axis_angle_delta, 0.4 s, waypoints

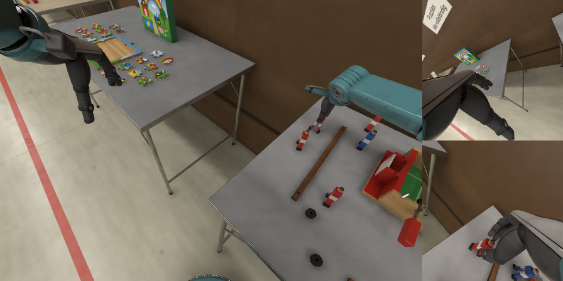R 697 -354 78, -1 0 -100, 83 -55 -1, 33, tips 15 23 124, 21 71 125, 4 71 125. L 448 245 318, -3 0 -100, -100 0 3, 96, tips 15 12 123, 21 -106 124, 4 -106 125. Base. Camera 161 6 555, 63 5 -77, 8 -100 0

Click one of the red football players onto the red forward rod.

right position: 0.0 0.0 -0.9; rotation: -0.09 -0.99 -0.13 0.1; gripper: 3.3; thumb: 0.0 0.0 0.0; index: 0.0 0.0 0.0; middle: 0.0 0.0 0.0
left position: 0.0 0.0 0.0
